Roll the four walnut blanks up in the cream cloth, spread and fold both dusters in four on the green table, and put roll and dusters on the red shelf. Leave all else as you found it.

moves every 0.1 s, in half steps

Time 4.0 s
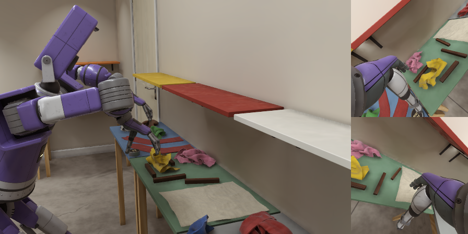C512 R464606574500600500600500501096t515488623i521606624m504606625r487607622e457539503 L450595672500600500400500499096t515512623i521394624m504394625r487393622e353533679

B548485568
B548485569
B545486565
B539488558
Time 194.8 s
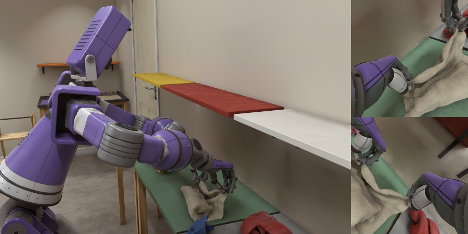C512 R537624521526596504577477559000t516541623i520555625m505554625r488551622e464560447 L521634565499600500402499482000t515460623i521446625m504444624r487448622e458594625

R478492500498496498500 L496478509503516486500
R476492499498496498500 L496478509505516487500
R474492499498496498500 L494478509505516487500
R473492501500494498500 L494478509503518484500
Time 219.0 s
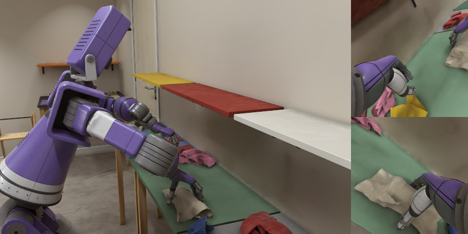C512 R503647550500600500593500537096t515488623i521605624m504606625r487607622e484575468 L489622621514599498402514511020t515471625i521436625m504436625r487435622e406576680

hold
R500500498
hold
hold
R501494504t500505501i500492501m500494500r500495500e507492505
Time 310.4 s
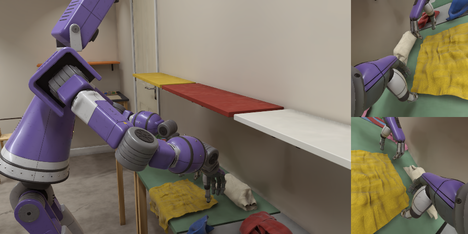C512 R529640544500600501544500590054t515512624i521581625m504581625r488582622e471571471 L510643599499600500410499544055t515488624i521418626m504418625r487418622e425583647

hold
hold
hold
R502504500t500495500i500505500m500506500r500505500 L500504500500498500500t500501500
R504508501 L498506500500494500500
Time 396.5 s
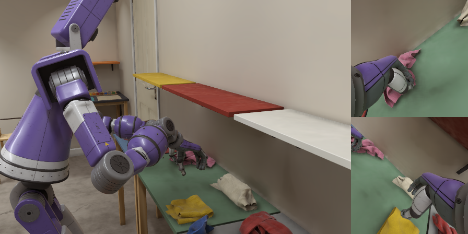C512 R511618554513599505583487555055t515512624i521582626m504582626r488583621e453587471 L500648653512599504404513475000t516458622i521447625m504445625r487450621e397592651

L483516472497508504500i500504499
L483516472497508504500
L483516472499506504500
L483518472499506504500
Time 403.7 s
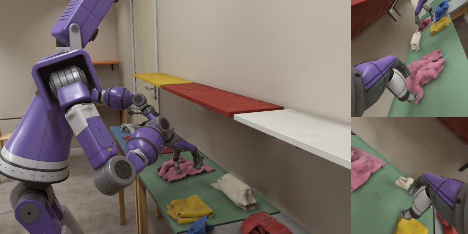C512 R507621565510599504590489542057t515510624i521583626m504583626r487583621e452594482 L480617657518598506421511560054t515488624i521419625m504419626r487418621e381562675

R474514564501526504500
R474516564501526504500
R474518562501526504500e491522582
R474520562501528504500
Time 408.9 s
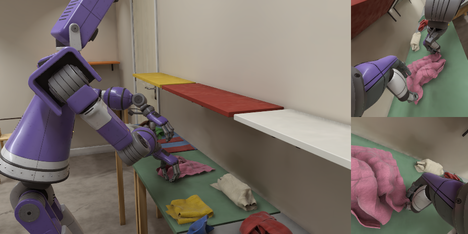C512 R490648605501600500596499472013t514533624i521561625m504561625r487556621e459591537 L480617657518598506421511560054t515488624i521419625m504419626r487418621e381562675

R503502507m500499500e504494509
Rr500499500e503498505
hold
R500502500t501499500
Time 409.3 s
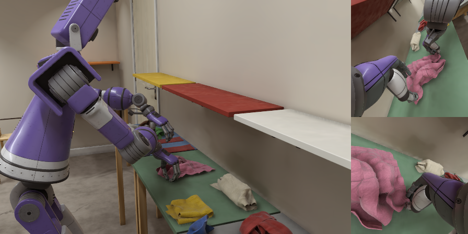C512 R490648606501600500596499472013t514533624i521561625m504561625r487555621e460590538 L480617657518598506421511560054t515488624i521419625m504419626r487418621e381562675

Rt501501500i500498501m500499500
Rt501505498i500496499m500498499
Rt502509498i500494499m500497499
Rt502509498i499495498m500497499r500499500
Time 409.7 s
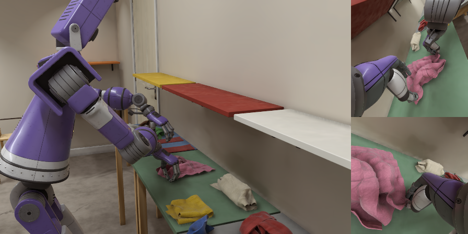C512 R490648606501600500596499472003t515539623i521557624m504558624r487555621e460590538 L480617657518598506421511560054t515488624i521419625m504419626r487418621e381562675

hold
Ri500498499m500498500
Ri500497500r500499500
Rt500503499
Ri500496499m500499500r500498500
Rt500504499i500496499m500498500
hold
Rr500499500
Rt501505499i500496499r500499500
Ri500495499
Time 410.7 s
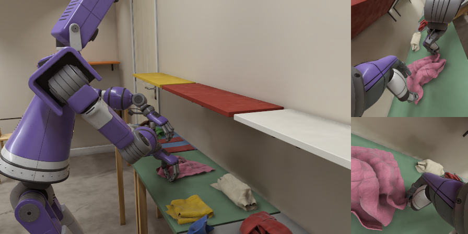C512 R490648606501600500596499472000t516541623i521555625m504554624r487551621e460590538 L480617657518598506421511560054t515488624i521419625m504419626r487418621e381562675

Rm500499499r500499500
R500500500t500506498r500499500
R497496495i499494498m500498500r500498500
R494490491500500502500e512494488
R491484484500498502500e522490482
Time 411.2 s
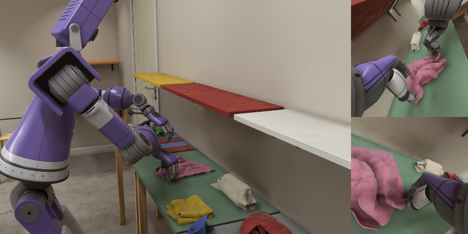C512 R490646604501600500596499472000t515541623i521555625m504553624r487550621e461590537 L480617657518598506421511560054t515488624i521419625m504419626r487418621e381562675

R488480479500496502500t501507498e521494475
R484482477500496502500
R484482477500496502500
R481484474500494502500
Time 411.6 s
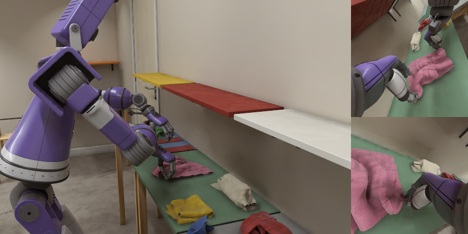C512 R486642600500600500597500475000t515541623i521555625m504552624r487549621e464590531 L480617657518598506421511560054t515488624i521419625m504419626r487418621e381562675

R481488474500492502500
R481490474500490500500
R479490472500490500500
R479492472500490500500
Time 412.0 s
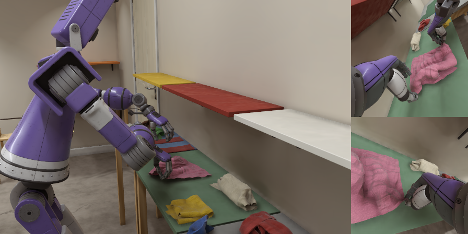C512 R482640594500600501598500481000t515541623i521555625m504552624r487549621e465591524 L480617657518598506421511560054t515488624i521419625m504419626r487418621e381562675

R481492472500490500500
R483490472500490500500
R485490471500490502500e510494467
R488492469498488502500e511494463
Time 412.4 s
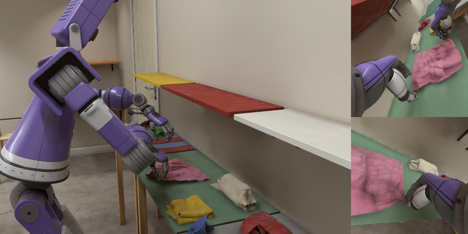C512 R479638588499600501599501489000t515541623i521555625m504552624r487549621e466591516 L480617657518598506421511560054t515488624i521419625m504419626r487418621e381562675

R488494467500486500500e502500460
R490494468500486500500e498502457
R494492468500486500500
R496494467500484500500
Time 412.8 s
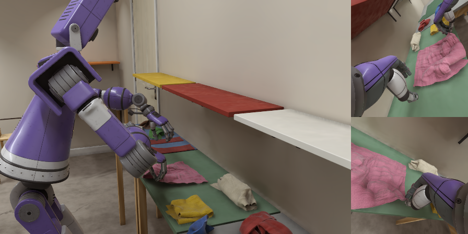C512 R476636581500600500600500500000t516541623i521555625m504552624r487549621e467591507 L480617657518598506421511560054t515488624i521419625m504419626r487418621e381562675

R496494465500484500500m500499500
R498494465500484500500
R500494467500484500500
R504494468500484500500i500493498r500499500
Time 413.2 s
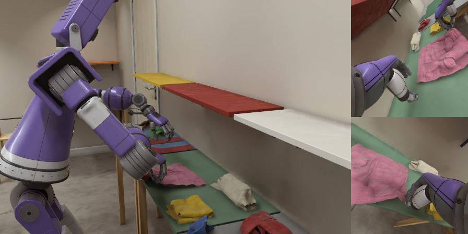C512 R476635573500600501599500513000t516541623i521555626m504552625r487549621e468588497 L480617657518598506421511560054t515488624i521419625m504419626r487418621e381562675

R506494467500484500500
R508494467500484502500t500507498e511472453
R509494465500484502500m500499499e509470451
R510494467500486500500t500508497e505470452
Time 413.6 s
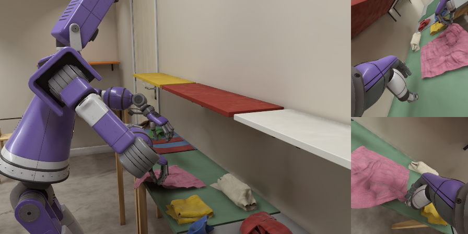C512 R478634566499600500597501524000t516541624i522555626m504552624r487549621e470582487 L480617657518598506421511560054t515488624i521419625m504419626r487418621e381562675

R510494467500486500500e502472456
R509496473500488500500
R506498481500490500500
R504496491
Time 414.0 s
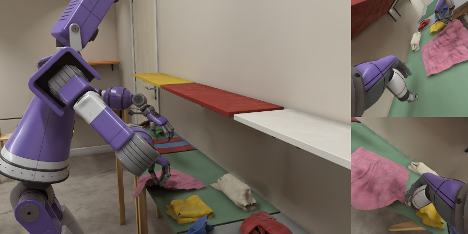C512 R480633561499600500595501532000t515541623i522555626m504552624r487549621e470578479 L480617657518598506421511560054t515488624i521419625m504419626r487418621e381562675

hold
hold
hold
hold
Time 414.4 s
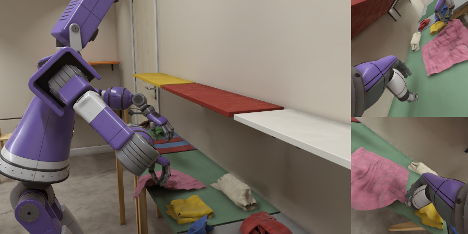C512 R480633561499600500595501532000t515541623i522555626m504552624r487549621e470577478 L480617657518598506421511560054t515488624i521419625m504419626r487418621e381562675

hold
hold
hold
R500502500 L501506494498494502500t500494500i500506500m500506500r500506500
R498504498500498500500 L504512489497488504500t500488500i500511500m500512500r500511500
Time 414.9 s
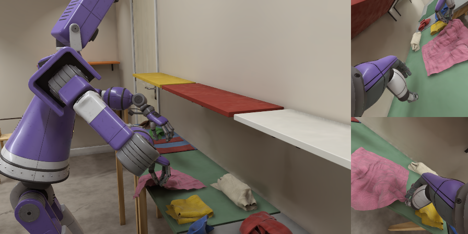C512 R480633561499600500595501532000t515541623i522555626m504552624r487549621e470577478 L480618657518598506420511559052t515487624i521420625m504420626r487419621e381562675

R496506497 L508518481497482504500t500488500i500512500m500513500r500512500
R497508495500498500500 L511522476495478503500t500499500i500501500m500501500r500507500
R497508495500498500500 L510524471495476503500t500495499i500503499m500501499r500505500
R495508495500498500500 L510524471495474503500t500498500i500503500m500502500
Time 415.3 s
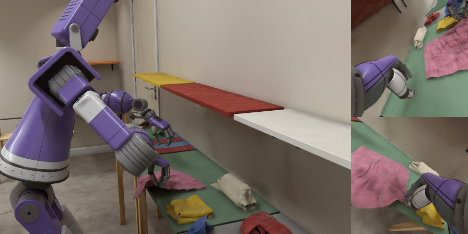C512 R479635560499600500594501533000t515541623i522555626m504552624r487549621e470577477 L482622652514599505412510546035t515478624i521428625m504428626r487431621e382566673

R495508495500498500500 L511524472495474503500
R495508495500498500500 L511524474495474503500i500499500m499500500
R497508495500498500500 L511524474495474503500t500494499i500503499m500502499
R494508497500498500500 L510524471495472505500t500499500i500501500m500501500
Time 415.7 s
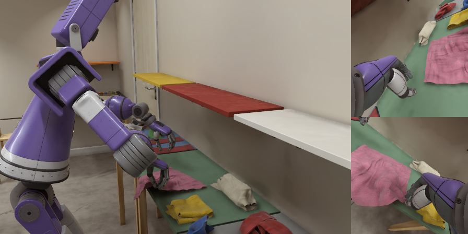C512 R478636559499600500594500534000t515541623i522555626m504552624r487549621e469577476 L484627647511599504405509530029t515475624i521431625m504431625r487432621e384574669

R494508497500496500500 L510526471495472505500t500496499i500504500m500503500
R497508495 L509526473495474503500t500493498i500505499m500503499
R497510493500498500500 L509528475497476504500t500501500i500499500m499500500
R495510493500498500500 L509532475497474504500m500499500
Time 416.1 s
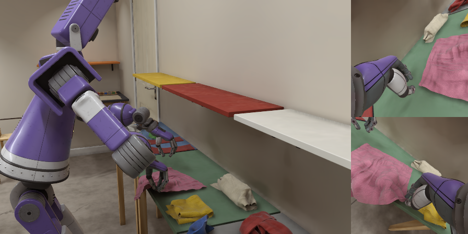C512 R477638558499600500593500536000t515541623i522555626m504552624r487549621e468577475 L486633640507600502401506508019t515469623i521436624m504434625r487432621e387583662

R495512495500496500500 L508534477497474504500
R495512495 L508536479497474504500t500502501
R495512493500498500500 L506538481497474504500
R495512493500498500500 L505536483497478504500
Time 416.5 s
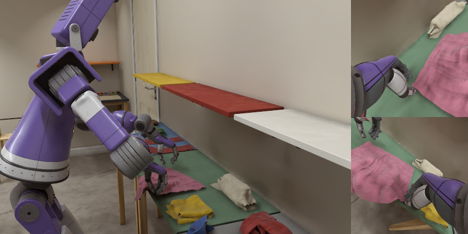C512 R476640557500600500592500538000t515541623i522555626m504552624r487549621e467578474 L488641636504600501401504489026t515474624i521433625m504433625r487432621e389591653

R495512495500496500500 L505530487500482502500
R497508495 L504526491500488502500
R498506498 L501520494500494500500
L500516498500496500500
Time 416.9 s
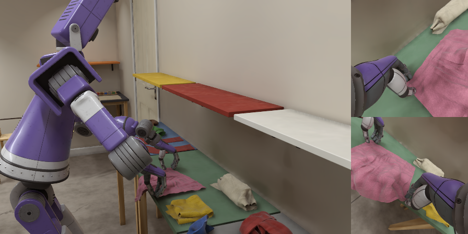C512 R476642556500600500592500540000t515541623i522555626m504552624r487549621e466578473 L488646634502600500402502479026t515474624i521433625m504433625r487432621e390595648

R500504500 L500512500
L500508500
hold
R500502500
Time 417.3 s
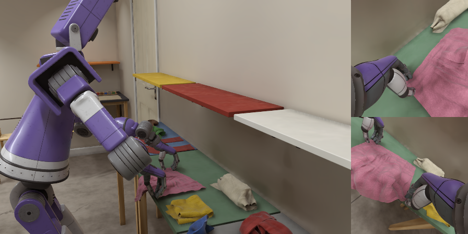C512 R476643556500600500592500540000t515541623i522555626m504552624r487549621e466578473 L488647634502600500402502478026t515474624i521433625m504433625r487432621e390596647

hold
R500500500
hold
hold
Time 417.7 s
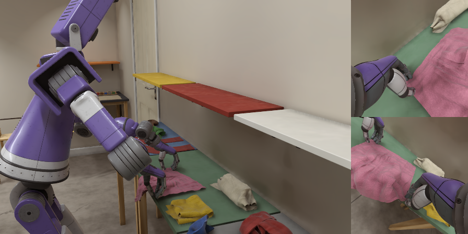C512 R475643556500600500592500540000t515541623i522555626m504552624r487549621e466578473 L488647634502600500402502478026t515474624i521433625m504433625r487432621e390596647

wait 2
Rt501507498
Rt500502499i499497499m500503501r500504501
Rt500493500i499505499m500510501r500511501 Lt501500500
Rt500487501i500511500m500513501r500515501
Rt500486501i500512500m500511501r500510499
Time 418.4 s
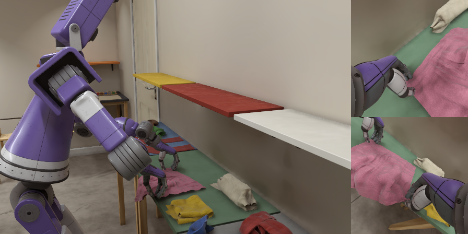C512 R475643556500600500592500540009t515536624i521559625m504560625r487558622e466578473 L488647634502600500402502478026t515474624i521433625m504433625r487432621e390596647

Rt500491500i500507500r500508499
Rt500497500r500505500
hold
Lt502499500
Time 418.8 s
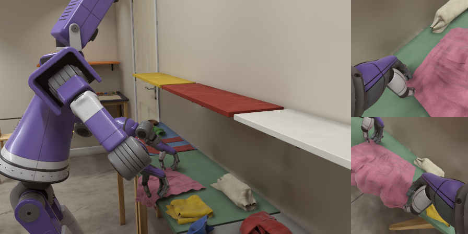C512 R475643556500600500592500540024t515527624i521566625m504566626r487566622e466578473 L488647634502600500402502478026t515474624i521433625m504433625r487432621e390596647

R500498498
L500506500
R502498498
R502498498
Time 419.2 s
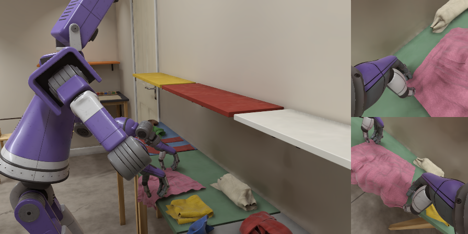C512 R475643556500600500592500540024t515527624i521566625m504566626r487567622e466578472 L488647634502600500402502478026t515474624i521433625m504433625r487432621e391596647

R503494496
R503488494
R503480493e508484491
R508474491
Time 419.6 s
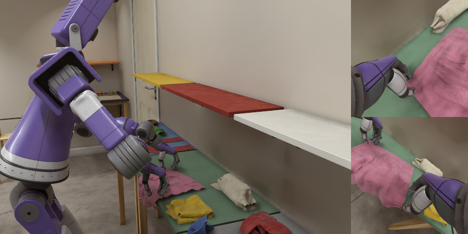C512 R476640554500600500592500540024t515527624i521566625m504566626r487567622e466576471 L488647634502600500402502478026t515474624i521433625m504433625r487432621e391596647

R515470497500498500500
R522472504500496500500 Lt502499501
R534474517500492500500
R542478526500490500500
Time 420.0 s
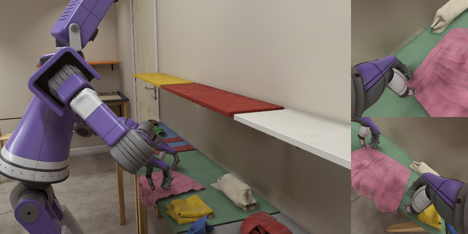C512 R480634555500600500590500543024t515527624i521566625m504566626r487567622e469572470 L488647634502600500402502478026t515474625i521433625m504433625r487432621e391596647

R551480534500488500500
R554482537500488500500e530480524
R556488539500488500500
R555492541500488500500
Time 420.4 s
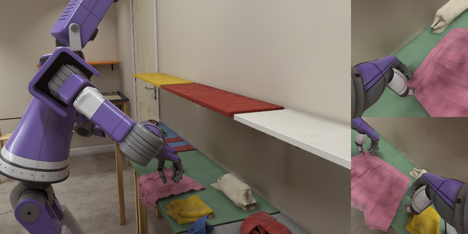C512 R490631561500600500587500549024t515527624i521566625m504566626r487567622e475569475 L488647634502600500402502478026t515474625i521433625m504433625r487432621e391595647

R553500543502488500500 Lt501499499
R555504545502488498500
R553508545500488498500
R553508545500488498500e523494539
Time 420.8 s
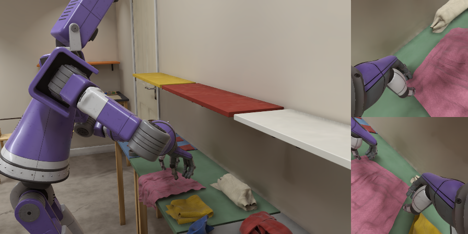C512 R502631572500600500582500558024t515527624i521566625m504566626r487567622e479568483 L488647634502600500402502478026t515474624i521433625m504433625r487432621e391596647

R551512542502488498500e521494541
R546516537502490498500
R542518536502492498500
R537522531500494498500
